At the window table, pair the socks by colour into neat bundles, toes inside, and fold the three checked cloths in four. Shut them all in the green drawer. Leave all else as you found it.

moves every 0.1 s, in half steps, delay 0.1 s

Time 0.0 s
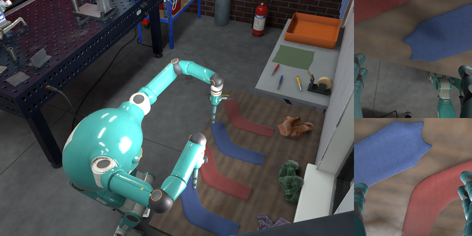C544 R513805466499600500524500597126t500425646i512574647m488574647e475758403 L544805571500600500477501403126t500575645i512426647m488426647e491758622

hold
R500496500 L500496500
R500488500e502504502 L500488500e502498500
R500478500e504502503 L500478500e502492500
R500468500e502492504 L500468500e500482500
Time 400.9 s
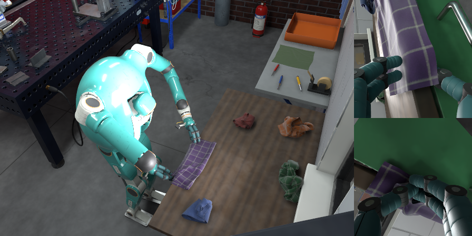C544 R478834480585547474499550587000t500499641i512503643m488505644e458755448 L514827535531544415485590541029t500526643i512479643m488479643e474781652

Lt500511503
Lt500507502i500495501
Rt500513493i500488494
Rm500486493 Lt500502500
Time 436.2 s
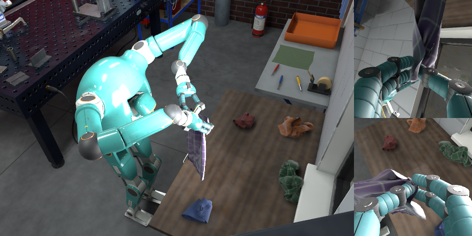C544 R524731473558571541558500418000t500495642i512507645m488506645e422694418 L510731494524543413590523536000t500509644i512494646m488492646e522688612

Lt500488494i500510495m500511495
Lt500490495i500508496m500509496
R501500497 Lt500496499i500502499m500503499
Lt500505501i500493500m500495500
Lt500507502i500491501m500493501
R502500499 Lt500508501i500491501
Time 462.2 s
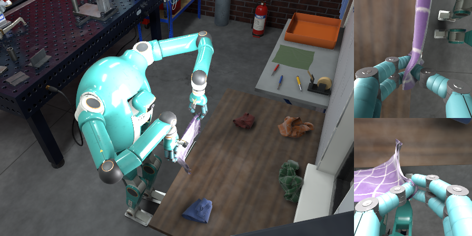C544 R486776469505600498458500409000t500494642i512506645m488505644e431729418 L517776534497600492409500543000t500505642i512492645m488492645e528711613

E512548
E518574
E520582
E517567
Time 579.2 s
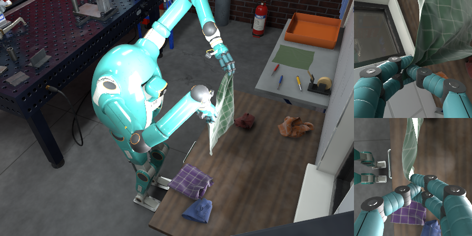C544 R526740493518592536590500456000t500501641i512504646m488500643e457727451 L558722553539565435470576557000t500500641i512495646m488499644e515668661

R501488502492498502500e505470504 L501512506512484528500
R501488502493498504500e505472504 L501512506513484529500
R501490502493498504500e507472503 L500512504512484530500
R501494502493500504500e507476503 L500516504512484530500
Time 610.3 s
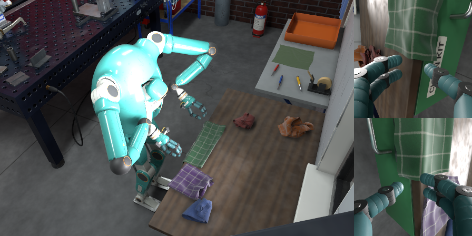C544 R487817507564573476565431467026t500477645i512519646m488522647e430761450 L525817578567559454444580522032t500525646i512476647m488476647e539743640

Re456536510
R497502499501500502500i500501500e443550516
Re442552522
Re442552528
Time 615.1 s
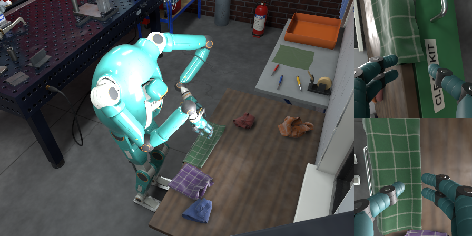C544 R527798524534593513586474456023t500479645i512520647m488520646e452792507 L524824580551553432464585539042t500530646i512471647m488471646e535742657

R554514547500502513500
R550520552497502512500
R550522553497504512500
R550524553496504515500
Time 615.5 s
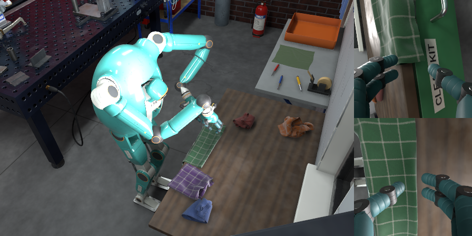C544 R539800535524596513588484455023t500479645i512520647m488520646e464784514 L524824580551553432464585539042t500530646i512471647m488471646e535742657

R552524552496504515500e554442520
R552522552496502515500e556434515
R550522552498504514500e557424521
R545522547500504513500e550424534
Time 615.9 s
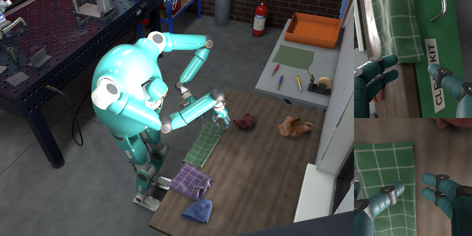C544 R550806547513599509588493454023t500479645i512520647m488520646e476771520 L524824580551553432464585539042t500530646i512471647m488471646e535742657

R535514536498502510500e538430537
R520512523499502507500
R511504508
hold
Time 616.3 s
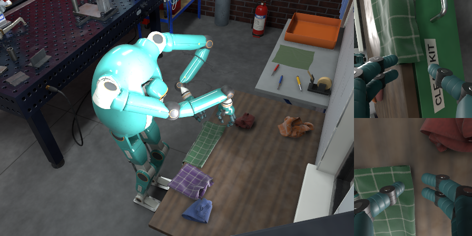C544 R557809555504600507587500452023t500479645i512520647m488520646e484756527 L524824580551553432464585539042t500530646i512471647m488471646e535742657

hold
R500500500
R499502503
R497508504500498500500
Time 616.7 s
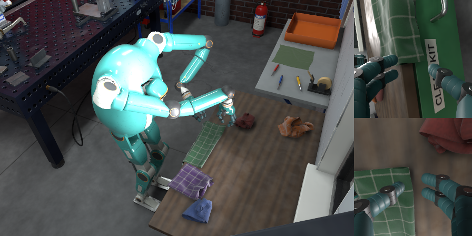C544 R558810555504600507587500451023t500479645i512520647m488520646e485755527 L524824580551553432464585539042t500530646i512471647m488471646e535742657

R494516505
R491524504498496501500
R490526507
R490526507498496501500
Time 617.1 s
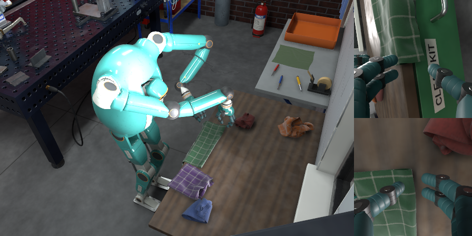C544 R556813556504600507588500453023t500479645i512520647m488520646e484757528 L524824580551553432464585539042t500530646i512471647m488471646e535742657

R494524505
R496518502
R498514501
R500514500
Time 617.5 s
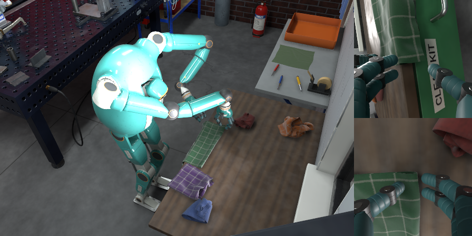C544 R555818557503600506589500454023t500479645i512520647m488520646e483759529 L524824580551553432464585539042t500530646i512471647m488471646e535742657

R500512500
R500508500
R498506501
hold
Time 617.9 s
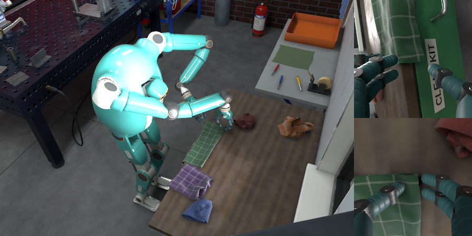C544 R555820557503600506589500454023t500479645i512520647m488520646e482759529 L524824580551553432464585539042t500530646i512471647m488471646e535742657

R500500500
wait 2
R498500501t500501500i500499500m500499500
Rt500506498i500495499m500496499
R496502502t500502500i500498500m500499500
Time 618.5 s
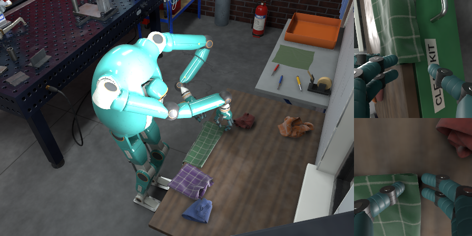C544 R554821557503600506589500454023t500479645i512520647m488520646e482760529 L524824580551553432464585539042t500530646i512471647m488471646e535742657

R496502502t500508497i500494498m500494498
R496500502t500515494i500488496m500488496
R496500502t500522490i500483493m500482493
R496500502i500485494
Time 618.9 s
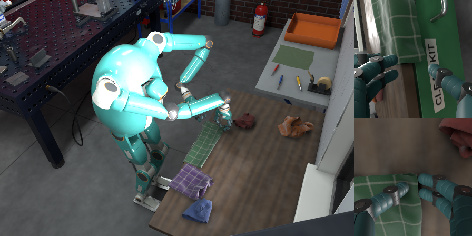C544 R554821557503600506589500454008t500488642i512513645m488514645e482761529 L524824580551553432464585539042t500530646i512471647m488471646e535742657

R496500502i500490496m500490496
R496500502t500510496i500490497m500490497
R496502502
R496502502i500490496
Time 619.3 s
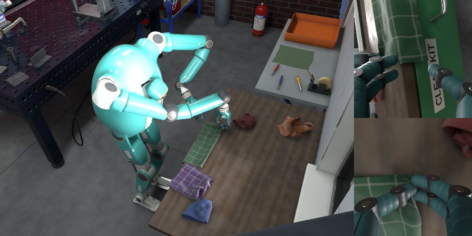C544 R553821558503600506589500454000t500497639i512506643m488506643e481762529 L524824580551553432464585539042t500530646i512471647m488471646e535742657

R495502503t500512494i500489495m500489495
Ri500488495m500488495
hold
Rt500512493
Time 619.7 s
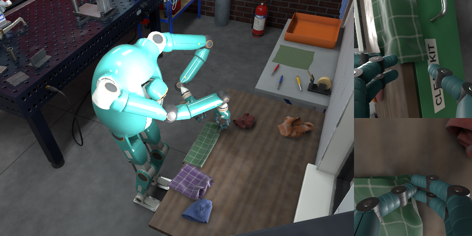C544 R552821558503600506589500454000t500497640i512506644m488506643e480763529 L524824580551553432464585539042t500530646i512471647m488471646e535742657

Rt500513493
Rm500488495
Ri500488494
hold
Rt500514492i500487494
Rm500487494
R504500498
R505498497
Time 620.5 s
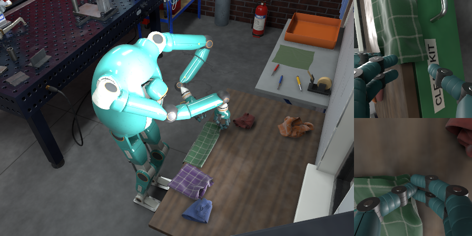C544 R552821558503600506589500454000t500497641i512505644m488505644e480763529 L524824580551553432464585539042t500530646i512471647m488471646e535742657

R509496496
R511494495
R513496494
R513498496
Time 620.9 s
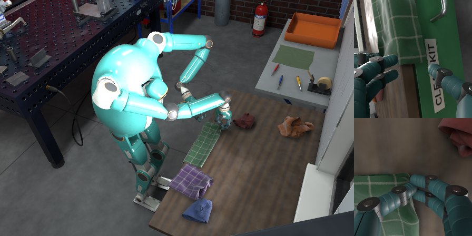C544 R554820557503600506589500454000t500497641i512505644m488505644e482761529 L524824580551553432464585539042t500530646i512471647m488471646e535742657

R513500496
R515498495
R515498495
R513498496
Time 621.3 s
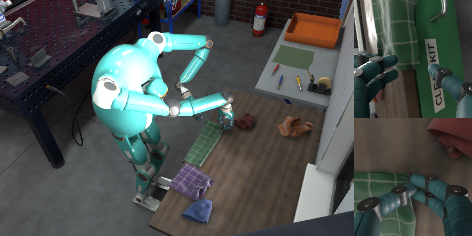C544 R557820556503600506589500454000t500497641i512505644m488505644e484755530 L524824580551553432464585539042t500530646i512471647m488471646e535742657

R511500495
R509500496
hold
hold
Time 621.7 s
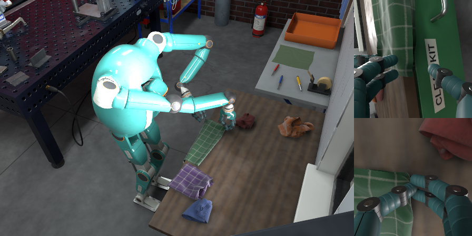C544 R559819555503600506589500455000t500497641i512505644m488505644e486750532 L524824580551553432464585539042t500530646i512471647m488471646e535742657

hold
hold
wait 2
L502502499496504497500m500499500
L506504499492510493500t500501499i500499499e488506521
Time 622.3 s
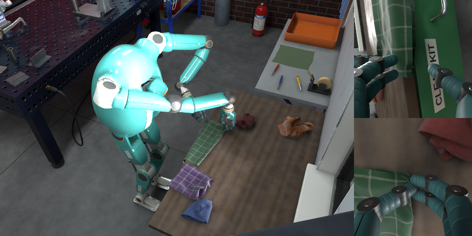C544 R559820555503600506589500454000t500497641i512505644m488505644e486750532 L524824580551552432464585539042t500530646i512471647m488471646e535742657

L511508499488518490500e480510536
L513510500485522487500t500502500i500498500m500498501e478514537
L513514500482524486500t500501500m500499500
L514510497481524485500m500499500
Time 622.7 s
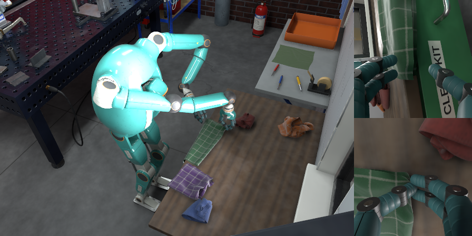C544 R559820555503600506589500454000t500497641i512505644m488505644e486749532 L526825580545541421477591534045t500532645i512470646m488470647e531744663

L515508495482522486500e490514507
L515506490484518490500e488518508
L518504487485516492500
L519502484484514494500t500499500i500501500m500501500
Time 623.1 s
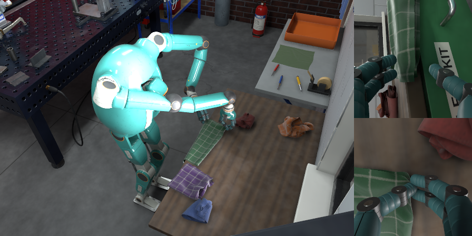C544 R559819555503600506589500454000t500497641i512505644m488505644e487749532 L529827578535527410490596525045t500532645i512469647m488469647e529747665

L517496485487510495500
L513492489490506498500t500497500i500504500m500503500
L508488494495504498500t500494499i500505499m500504499
L505486496t500497500i500503500m500503500
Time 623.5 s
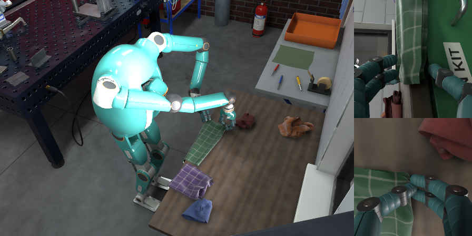C544 R559820555503600506589500454000t500497641i512505644m488505644e487749532 L532825575529518406494598517043t500531645i512471647m488471647e530749662

L505486497502498499500t500496499i500503499m500503499
L505486497504498500500t500489497i500508498m500508498
L504486498504500500500t500481494i500513496m500513496
L502488499504500500500t500480494i500514497m500514497
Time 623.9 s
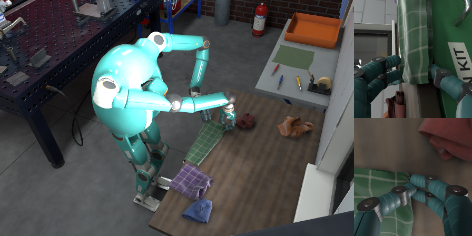C544 R559819555503600506589500454000t500497641i512505644m488505644e486749532 L532823575529520406494598519034t500528645i512477645m488477645e530746663

L502486499503500501500t500477492i500512497m500512497
L502484499t500474491i500509498m500509498
L502486499499500498500t500473490i500506498m500506498
L502486499t500474490i500503499m500503499
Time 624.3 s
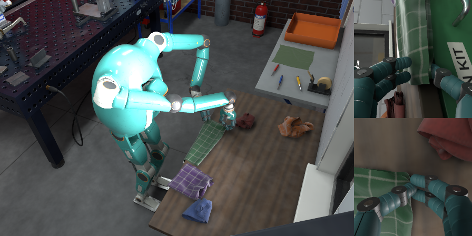C544 R560819555503600506589500454000t500497641i512505644m488505644e487749532 L532823575528523407492597522020t500528646i512491642m488491642e531744664

Lt500473491i500502500m500502500
Lt500476492i500500501m500499501
Lt500480494i500496502m500496502
L502488499t500494499i500486505m500486505
L500492500t500493499i500486504
L496500502t500491498i500489503
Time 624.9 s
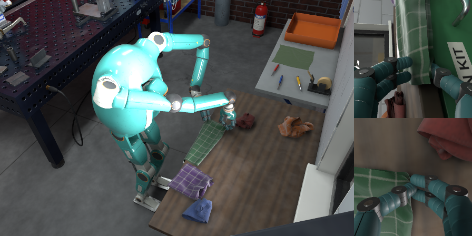C544 R560819555503600506589500454000t500497641i512505644m488505644e487749532 L532823575528523407493597522023t500529646i512489643m488488643e530744664

L495508503t500489498m500495501
L495510503t500488498
L495508503t500489497
Lt500490497
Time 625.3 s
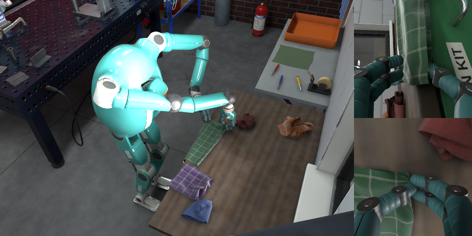C544 R559820555503600506589500454000t500497641i512505644m488505644e486749532 L532824575528522407494598521030t500526646i512479646m488478646e530745664

hold
hold
L498496501t500495498
L498492501503500501500t500498499i500502500m500502500
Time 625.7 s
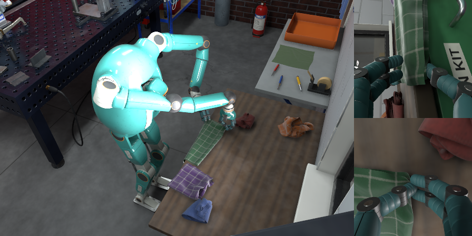C544 R559820555503600506589500454000t500497641i512505644m488505644e486749532 L531824576528522407493598521027t500522645i512478646m488478646e530746664

L501490502t500498500i500503500m500503500
L501490502t500495499i500506499m500506499
L501492502t500500501i500501500m500501500
L500492500503500501500t500495499i500505499m500505499
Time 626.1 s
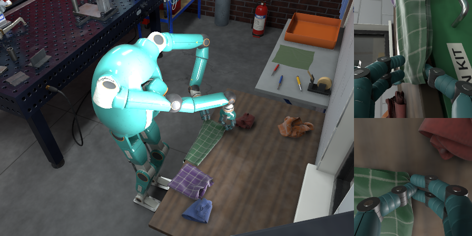C544 R559820555503600506589500454000t500497641i512505644m488505644e486749532 L531822576528523407493597522018t500517644i512482646m488482646e530744665

Lt500504502i500499501m500499501
Lt500503501
hold
Lm500499500
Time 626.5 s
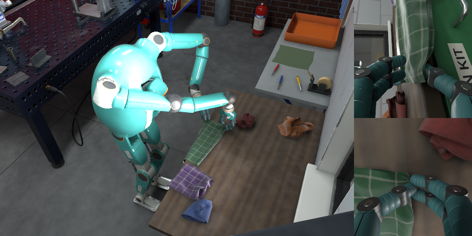C544 R559820555503600506589500454000t500497641i512505644m488505644e486749532 L531821576528525407493597523020t500519645i512482647m488482647e530743665

Li500499500
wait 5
L500498500t500499500i500501500
L500498500503500501500t500497500i500503500m500503500
L500496500505500502500t500495499i500505499m500504499
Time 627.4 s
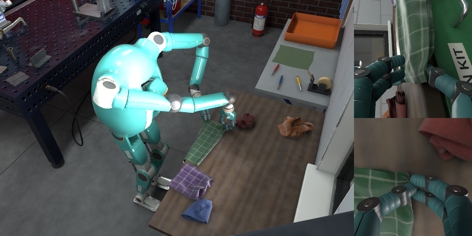C544 R559820555503600506589500454000t500497641i512505644m488505644e486749532 L531821576528525407493597523022t500520645i512481647m488481647e530743665

L499496498507500501500t500497500i500504500m500503500
L499496498507500501500t500496499i500503499m500503499
L499496498505500502500t500490497i500508498m500507498
L500498500t500499500i500501500m500502500
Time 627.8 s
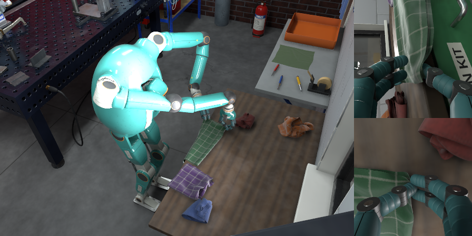C544 R559820555503600506589500454000t500497641i512505644m488505644e486749532 L531821576528529409492596528014t500516645i512485646m488485646e530740666

L501502502t500495498i500505499m500504499
Lt500501502i500500501m500500501
Lt500498502i500503501m500502501
L500500500t500499502i500503501m500502501
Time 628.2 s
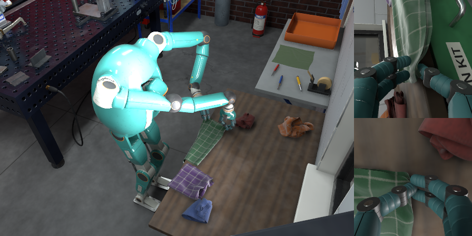C544 R559820555503600506589500454000t500497641i512505644m488505644e487749532 L531821576528530409491595529004t500510644i512490646m488489645e531740666

Lt500496501i500504501m500503501
L500502500t500495500i500505500m500504500
Lt500494500i500505500m500505500
L502500499t500494500i500506500m500505500
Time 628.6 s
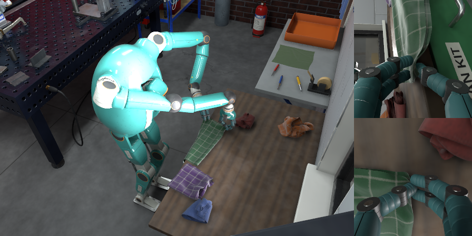C544 R559820555503600506589500454000t500497641i512505644m488505644e486749532 L531821576528530409491595529000t500508646i512493647m488491647e530740666

Lt500494499i500506499m500506500
Lt500497498m500507499
Lt500493497m500504498
Lt500484492i500513494m500511494
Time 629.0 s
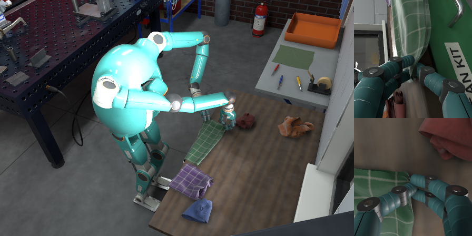C544 R559820555503600506589500454000t500497641i512505644m488505644e486749532 L531821576528530409491595529000t500508647i512494648m488494648e530740666

Lt500475487i500519490m500517491
L502498499500500500500t500471483i500523487m500520489
Lt500472483
L502500499t500475485i500521489m500518491
Lt500481490i500516492m500513494
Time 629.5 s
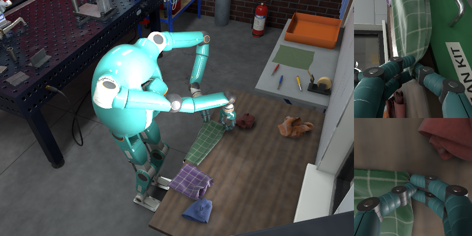C544 R559820555503600506589500454000t500497641i512505644m488505644e487749532 L532821576528531409491595529000t500506647i512495648m488495647e530740666

Lt500485493i500512494m500509496
hold
Li500513494
hold
L498502501
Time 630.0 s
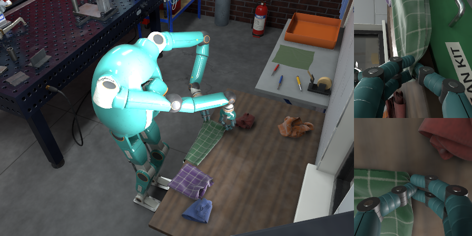C544 R559820555503600506589500454000t500497641i512505644m488505644e486749532 L531821576528530409491595529000t500506647i512494648m488494647e530740666

hold
hold
hold
R500494500502498499500 L501494497504502498500
R499488498504498498500 L501486497509502496500e506478499
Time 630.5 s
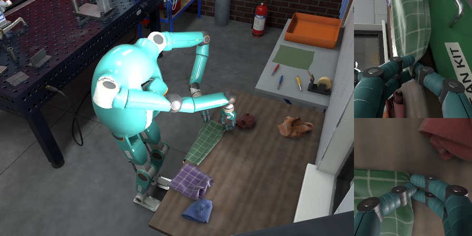C544 R559820555503600506589500454000t500497641i512505644m488505644e486749532 L531821576528530409491595529000t500506647i512494648m488494647e530740666

R498482496505498497500 L500476496512504492500e507466501
R496476497507498496500 L496470493514506491500
R497472499509496496500 L496466493515506490500
R496474497509496496500 L497468495517506489500
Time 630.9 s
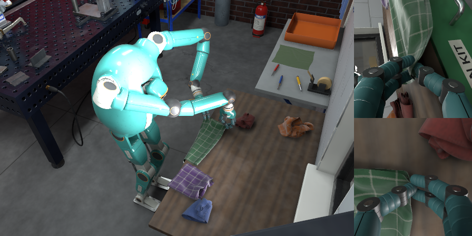C544 R559815555505599510590500456000t500497641i512504644m488505644e485755528 L531817575527537411496593537000t500506647i512494648m488494647e532734667

R497468495509498496500 L498464492516508488500
R498462492511500495500 L498458487514512489500
R499456489514500493500 L499452485514512489500e496454511
R501452488516498492500 L499448485514514489500
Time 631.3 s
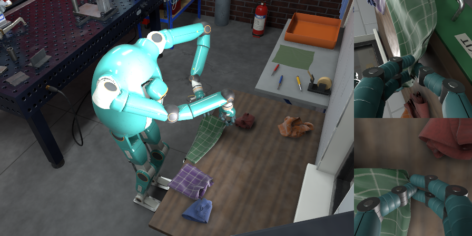C544 R559808554509598518590500457000t500497641i512504644m488505644e483760523 L531809573525545414507587548000t500506647i512494648m488494647e532724668

R503450488516498492500 L498446483514516489500
R503448488517500494500 L500446482516516488500
R501450488517500494500 L500448482516514488500
R501450488516500492500 L499446485514514489500e496442491
